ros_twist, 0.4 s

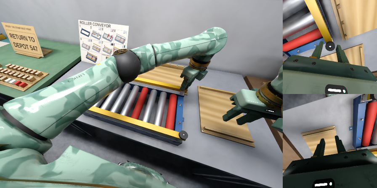R 399 -243 157, 1 0 -100, 0 100 0, 33. L 556 -96 118, 0 0 -100, 81 -59 0, 43. Base. Head 17 52. Camera 177 22 467, 59 18 -78, 30 -95 0

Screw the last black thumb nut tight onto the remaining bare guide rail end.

right_twist: {linear: {x: 0.000, y: 0.000, z: 0.000}, angular: {x: 0.00, y: 0.00, z: 0.00}}
right_gripper: {position: 0.033}
left_twist: {linear: {x: -0.001, y: 0.001, z: 0.001}, angular: {x: 0.00, y: -0.01, z: 2.10}}
left_gripper: {position: 0.043}
cmd_vel: {linear: {x: 0.000, y: 0.000}, angular: {z: 0.000}}
head: {pan: 0.00, tilt: 0.00}
